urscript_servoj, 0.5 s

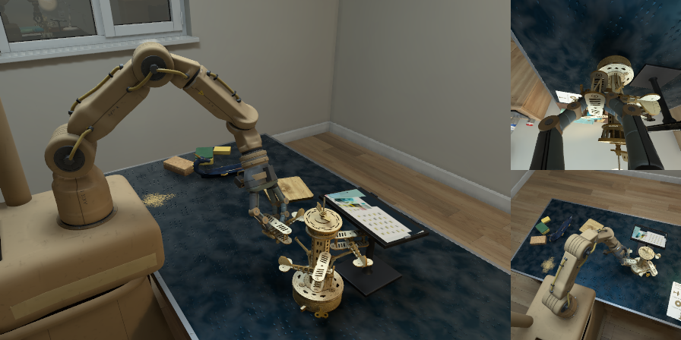R joints 16 41 94 -59 52 -8, 390 -211 917, 0 -52 -85, 98 17 -10, 12, tips 0 -16 122, 10 4 123, -10 17 123. Torso joints 447. Camera -6 -786 1399, 47 76 -46, 85 -53 -1
servoj([0.2757, 0.7182, 1.6480, -1.0358, 0.9095, -0.1345])
rq_move(225)
set_thumb([0.000, -0.016, 0.122])
set_index([0.010, 0.004, 0.123])
set_middle([-0.010, 0.017, 0.123])
set_torso([0.447])

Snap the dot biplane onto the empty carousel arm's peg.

servoj([0.2963, 0.7324, 1.6018, -1.0161, 0.9311, -0.1591])
rq_move(255)
set_thumb([0.000, -0.012, 0.120])
set_index([0.010, 0.002, 0.122])
set_middle([-0.010, 0.009, 0.121])
